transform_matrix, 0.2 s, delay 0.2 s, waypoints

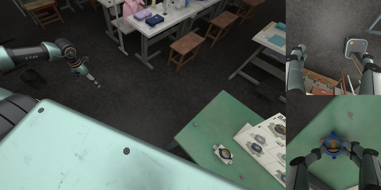R 148 -674 832, 0 -1 -100, 89 45 0, 39, tips 0 -26 144, 12 30 146, -12 29 146. L 377 493 1110, 0 0 -100, 0 -100 0, 126, tips 0 75 145, 12 -74 147, -12 -74 147. Base. Camera 113 27 1689, 46 19 -87, 39 -92 0
right matrix: -0.453 0.891 -0.001 0.148 0.891 0.453 -0.006 -0.674 -0.005 -0.004 -1.000 0.832; gripper: 0.039; thumb: 0.000 -0.026 0.144; index: 0.012 0.030 0.146; middle: -0.012 0.029 0.146
left matrix: 1.000 0.000 -0.003 0.377 0.000 -1.000 -0.002 0.493 -0.003 0.002 -1.000 1.110; gripper: 0.126; thumb: 0.000 0.075 0.145; index: 0.012 -0.074 0.147; middle: -0.012 -0.074 0.147
base: 0.000 0.000 0.000

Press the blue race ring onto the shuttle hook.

right matrix: -0.448 0.894 0.003 0.148 0.894 0.448 0.003 -0.674 0.001 0.004 -1.000 0.839; gripper: 0.023; thumb: 0.000 -0.018 0.142; index: 0.012 0.021 0.145; middle: -0.012 0.022 0.145
left matrix: 1.000 0.000 -0.002 0.377 0.000 -1.000 -0.001 0.493 -0.002 0.001 -1.000 1.111
base: 0.000 0.000 -0.001
